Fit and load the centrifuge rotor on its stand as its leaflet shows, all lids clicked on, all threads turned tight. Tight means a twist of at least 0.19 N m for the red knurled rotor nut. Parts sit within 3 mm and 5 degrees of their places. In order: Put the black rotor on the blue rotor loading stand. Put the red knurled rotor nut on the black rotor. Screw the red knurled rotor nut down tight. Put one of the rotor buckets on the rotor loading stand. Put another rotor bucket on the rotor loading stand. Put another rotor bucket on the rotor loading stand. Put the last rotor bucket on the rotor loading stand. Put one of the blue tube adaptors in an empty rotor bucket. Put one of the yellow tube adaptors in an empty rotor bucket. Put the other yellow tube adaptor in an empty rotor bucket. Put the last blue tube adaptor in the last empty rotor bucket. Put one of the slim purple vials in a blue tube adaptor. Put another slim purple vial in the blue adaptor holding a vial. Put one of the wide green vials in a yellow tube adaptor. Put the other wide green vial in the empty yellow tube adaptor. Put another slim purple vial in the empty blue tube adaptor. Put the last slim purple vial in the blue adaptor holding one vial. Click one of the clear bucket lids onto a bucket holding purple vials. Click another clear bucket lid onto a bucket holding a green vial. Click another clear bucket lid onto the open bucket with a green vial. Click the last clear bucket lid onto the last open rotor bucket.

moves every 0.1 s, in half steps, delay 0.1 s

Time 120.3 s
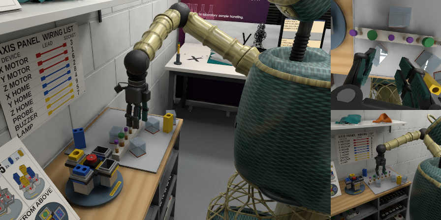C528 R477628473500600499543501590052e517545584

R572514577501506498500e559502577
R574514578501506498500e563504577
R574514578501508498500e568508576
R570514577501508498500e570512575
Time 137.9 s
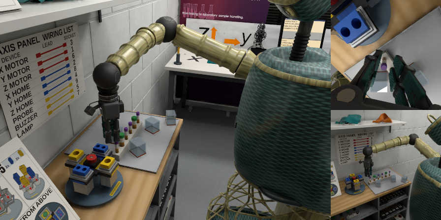C528 R451633450500600499461501592027e499559559

R500532500e494518498
R500526500e496516500
R501514498e496510499
hold
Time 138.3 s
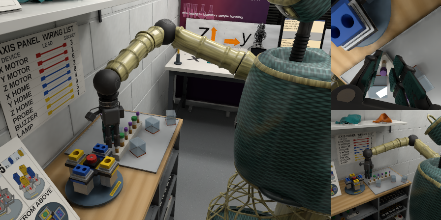C528 R451639450501600499461501592027e498562559

R500500500
R500500500500500500483
hold
hold
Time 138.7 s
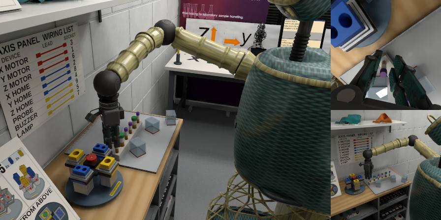C528 R451639449501600499461501592020e498562559

hold
hold
R500500500500500500495
hold
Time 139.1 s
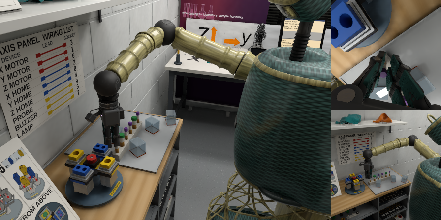C528 R451639449501600499461501592014e498562559

hold
R500482500
R500464500
R502446501e508476501
R502436501e509474499
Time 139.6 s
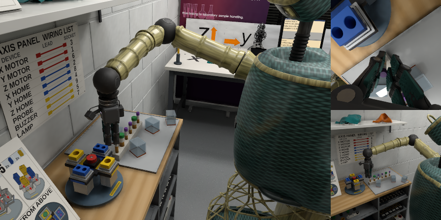C528 R451634449500600499461501592014e499558559

R499432497e510468495
R499430491e508468490
R496432477502502501500e503468475
R489434462500504500500e498468459
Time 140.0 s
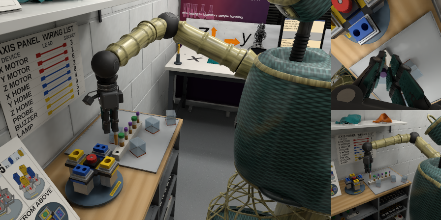C528 R451619448500600499461501592014e500551557

R480440437500506500500e492470435
R475448416500508500500e484480415
R472456407502510501500e483484402
R472466402500510500500e485486396
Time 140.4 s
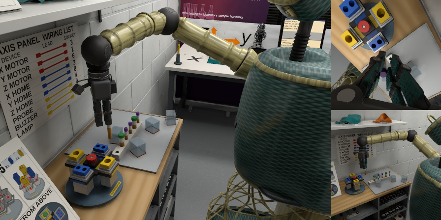C528 R447607434501600500466501594014e498546540

R471478400499510502500e487494395
R470490397499512502500e489504391
R469502399499512502500e491510392
R472508407499510502500e494514400
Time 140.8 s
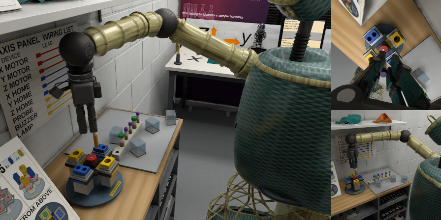C528 R440603412502600500474500596014e495547515

R481516436e495516432
R491524467499504504500e497514469
R495518492
hold
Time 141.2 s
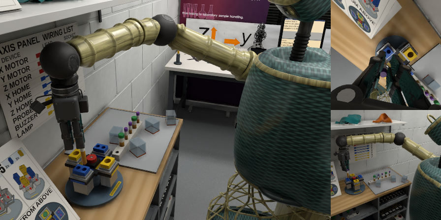C528 R437606400501600500478500598014e494549506

R500498500
hold
R500502500
R500508500
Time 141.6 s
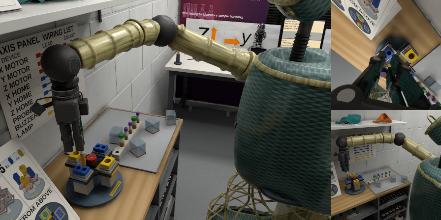C528 R436606400500600500478500598014e494549506

R500512500498500499500
R500514500
R499514502
R500520500
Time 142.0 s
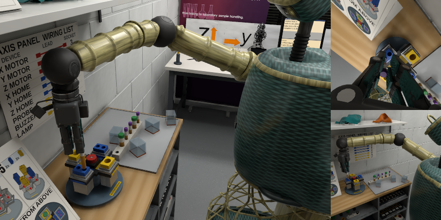C528 R436609400501600499478501598014e494551506

R501526498
R501530498e493516502
R502530501e492520505
R501538503e492520504
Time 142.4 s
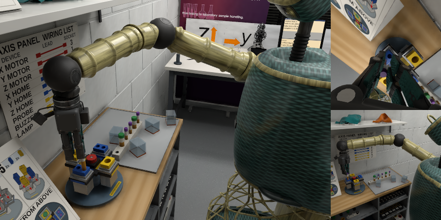C528 R436615400501600499478501598014e492554507

R500542500e493520502
R500532500
R500518500
R502508501
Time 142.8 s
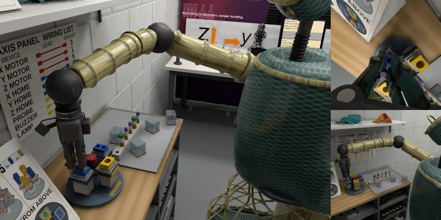C528 R436622400501600499478501598014e491557507

hold
hold
R500500500500500500510
R500500500500500500507
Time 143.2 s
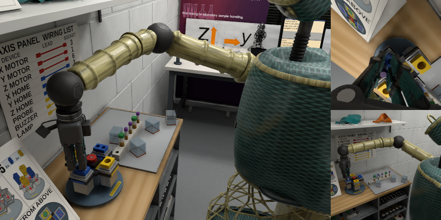C528 R436623400501600499478501598014e491557507

hold
hold
hold
hold
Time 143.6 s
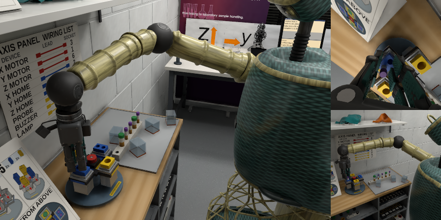C528 R436623400501600499478501598023e491557507

hold
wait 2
R500482500
R501466503
R506452513500502500500e506478513
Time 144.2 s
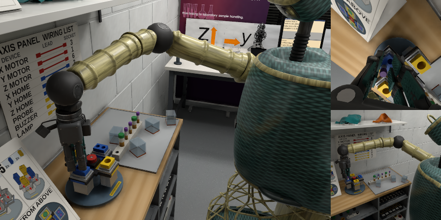C528 R436621400501600499478501598021e492555507

R510452531e507476532
R516478561500504500500e506482566
R523508589500506500500e504490593
R527526601501508498500e508494605
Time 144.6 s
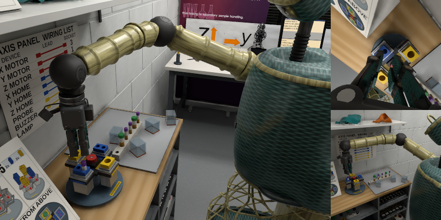C528 R439614410500600499480501598021e493551521

R529530602501508498500e512498607
R531530601501506498500e515500604
R530530603501506498500e518502601
R528530604501506498500e523504600
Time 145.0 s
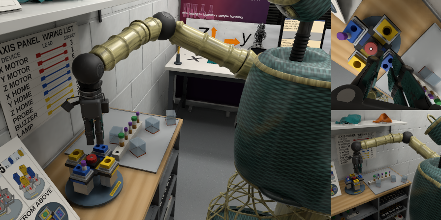C528 R446620432500600499485501599021e497550544

R527530601501508498500e526506597
R529530600501508498500e529506594
R529530602503506499500e533508591
R527528600503506499500e536510588
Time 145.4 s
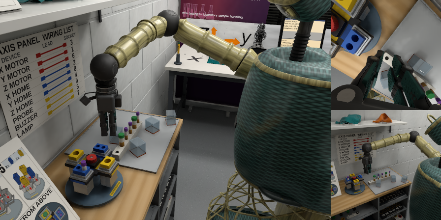C528 R452627454500600499491501600021e503551565

R526528591501506498500e536510581
R521522570501504498500e528510562
R513514545501504498500
R505506521
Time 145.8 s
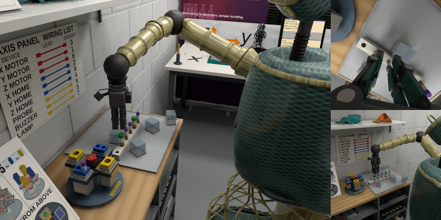C528 R456632470500600499494501600021e509553577

hold
hold
R501500498
R501502498
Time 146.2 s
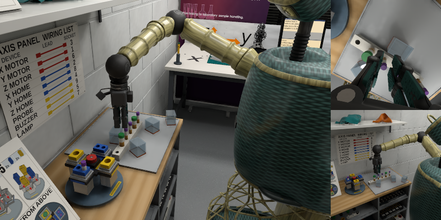C528 R457633473501600499495501600021e510553579

R501514498
R500528500
R500532500e494516500
R501524498e495516502
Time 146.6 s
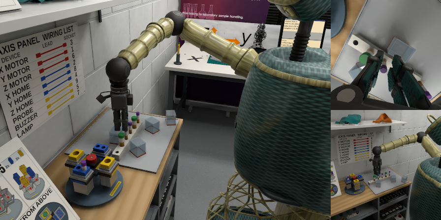C528 R457637473501600500495500600021e510554579

R501512498
hold
hold
R502500501499500502489
hold
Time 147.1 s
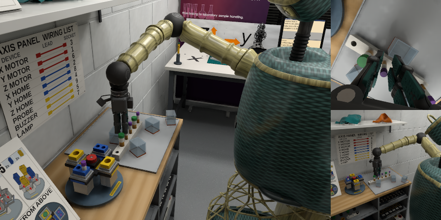C528 R457639473501600499495501600021e509556579

R500500500
hold
hold
R500500500500500500495
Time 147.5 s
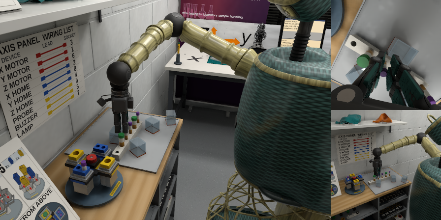C528 R457639473500600499495501600014e509556579

hold
hold
R501484498
R501468498
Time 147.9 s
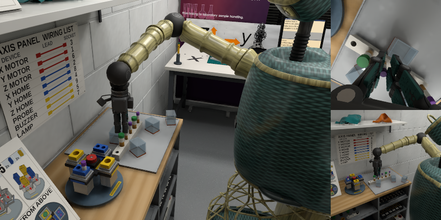C528 R457638473500600499495501600014e509556579

R501448498e509478499
R500436500e511476500
R499434497e510472495
R497434490e507470488
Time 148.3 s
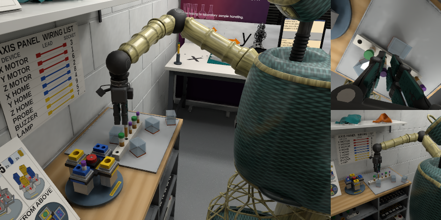C528 R457626473500600499495501600014e512550579

R491438473e498470471
R483444453503502499500e485474454
R473456428e472480432
R469468412500504500500e466484417
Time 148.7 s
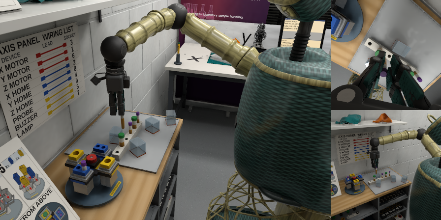C528 R454614466501600500496500600014e511546574

R467476405e467488411
R465476404499504502500e468492407
R465478404e471496406
R465482404499504502500e473498405
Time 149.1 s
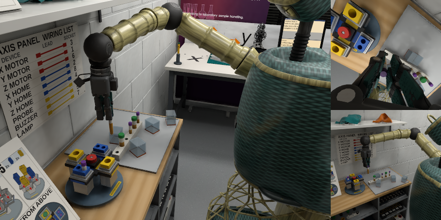C528 R446608443501600500499500600014e502543549

R465484404499504502500e476500402
R465486404499504502500e480504399
R466490402e482508398
R466492402499504502500e486512395
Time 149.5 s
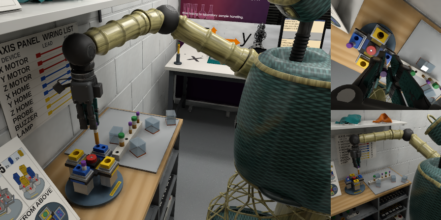C528 R439605424501600500502500600014e498543532

R465492404e490514394
R468496414499502502500e494516402
R477506440499502502500e497514433
R488518470e497514469
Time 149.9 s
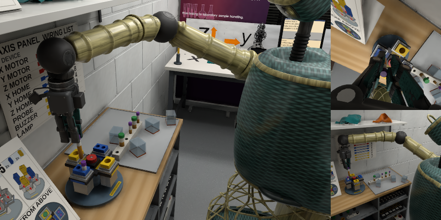C528 R432604405502600500504500600014e495546509

R496514492
hold
R500500500
hold
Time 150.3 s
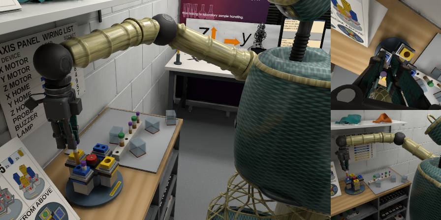C528 R431607403501600500504500600014e495548505

hold
R499506502497500501500
R502512501
R502514501
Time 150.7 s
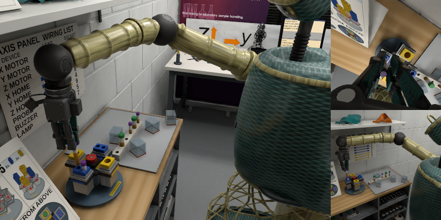C528 R431608403500600499504501600014e494549506

R500516500
R500520500
R500526500
R500530500e493518506
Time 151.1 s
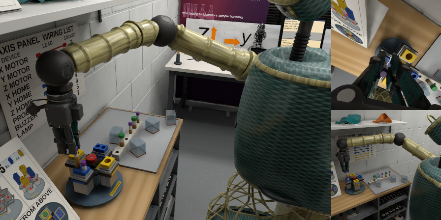C528 R431612403500600499504501600014e494550506

R500532500
R500538500
R502540501
R502532501
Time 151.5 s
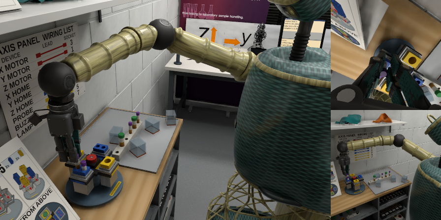C528 R431621403500600499504501600014e492554507

R500518500
R500508500
hold
hold
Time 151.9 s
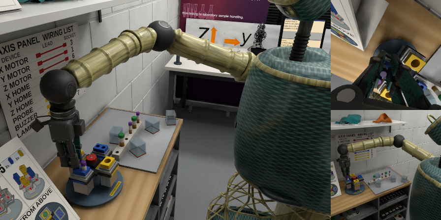C528 R431623403500600498504501600014e492555507

R500500500500500500510
R500500500500500500507
Re497508501
hold
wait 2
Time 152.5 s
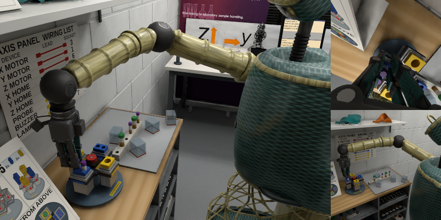C528 R431623403500600499504501600020e492556507

hold
hold
R500484500
R502466501
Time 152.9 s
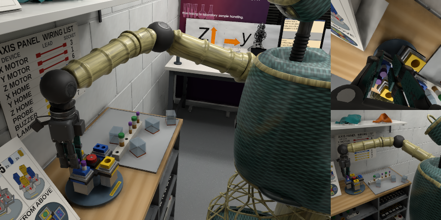C528 R431623403500600499504501600021e492555507

R506452513
R514452533500500500515e508474537
R524478562e505480572
R532510586e506486598
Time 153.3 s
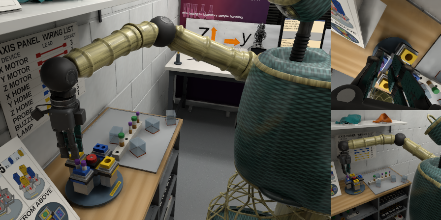C528 R433614407500600498504502600026e494549515

R536528599e509492608
R537532601e512498607
R538534599e515500604
R538534599e518504601
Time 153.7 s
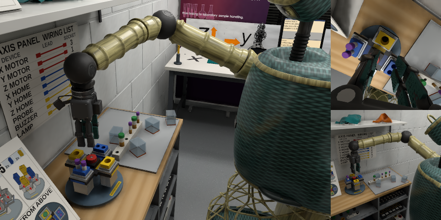C528 R441619428500600498504502600036e497548539

R538536599503500499500e522506596
R539538597e526506593
R538536595e527508589
R535534590e527510582
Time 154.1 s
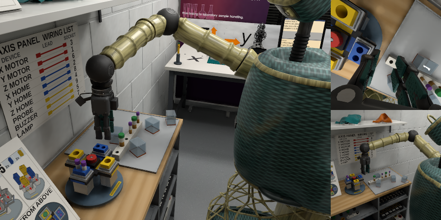C528 R449627450499600499504501600036e502549559

R526528567e521510559
R515522540e513508535
R506512517
hold
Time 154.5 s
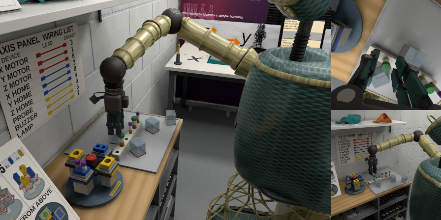C528 R454633462500600499504501600036e506551569

hold
R501500498501498498500
hold
hold
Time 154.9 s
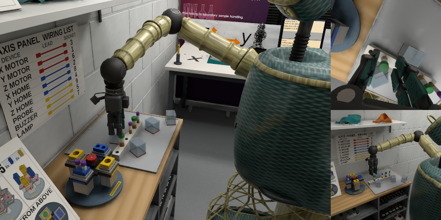C528 R454633462501600499503501600036e506551569

R500512500
R500526500
R500532500e492518499
R501526498
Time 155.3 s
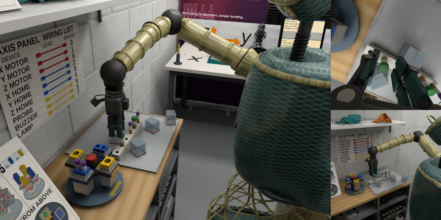C528 R454636462501600499503501600036e505553569

R503516499
hold
R500500500
R500498500500500500483
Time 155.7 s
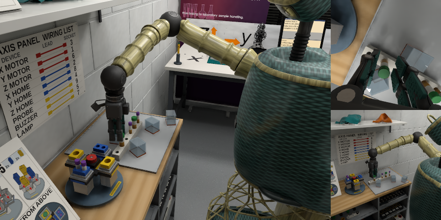C528 R455639462501600499503501600036e504554569

R500500500
hold
R500500500
hold
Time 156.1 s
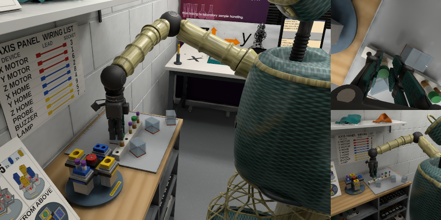C528 R454639462501600499503501600023e504554569

R500500500502500501495
hold
hold
R500482500
R500464500e508486503
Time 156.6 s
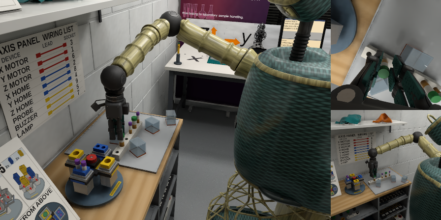C528 R454638462501600500503500600023e505553568

R500444500e511478504
R499434497500500500500e513472500
R490426486e507468486
R479430469e497472467
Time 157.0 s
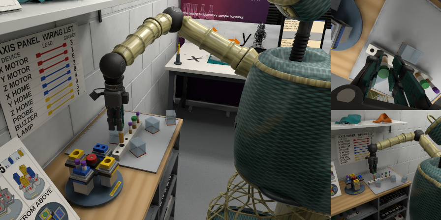C528 R454624461500600500503500600023e507547568

R462436446e485476441
R450440428e476482421
R445446418e473488411
R444452415e473494405
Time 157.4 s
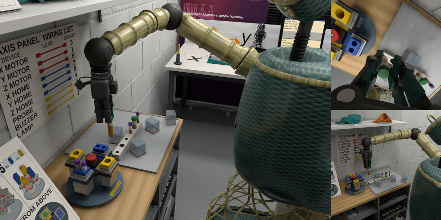C528 R445612450501600500503500600023e504544557

R442464415e475498399
R439472411e475506395
R439480410499502502500e476514391
R442490415e481518395
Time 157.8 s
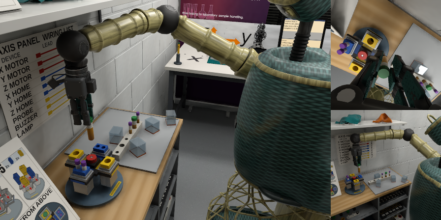C528 R432604431502600500503500600023e498543535

R460508441
R478520468
R491516490
hold
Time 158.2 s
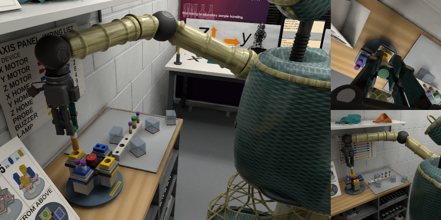C528 R425607420501600500504500600023e495547517

hold
hold
R500506500
R500512500
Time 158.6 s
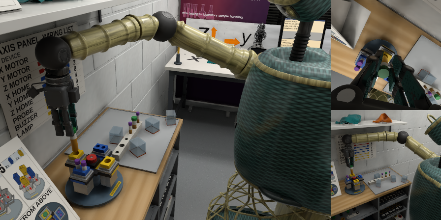C528 R425607420500600500504500600023e495547518

R502514501
R502514501
R500520500
R500528500e493518506
